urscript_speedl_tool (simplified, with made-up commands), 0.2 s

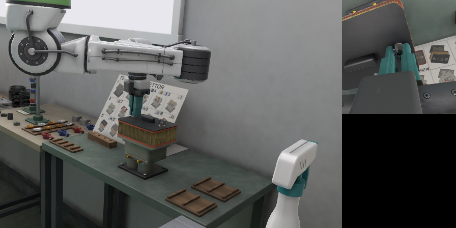R -103 309 1224, 0 100 1, -67 0 74, 12. Base. Camera 1306, 2 24 97, 100 -8 0

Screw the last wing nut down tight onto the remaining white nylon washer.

speedl(in_tool([-0.001, -0.001, -0.005, 0.03, 0.02, 2.03]), a=5)
rq_move(247)
set_base([0.000, 0.000, 0.00])
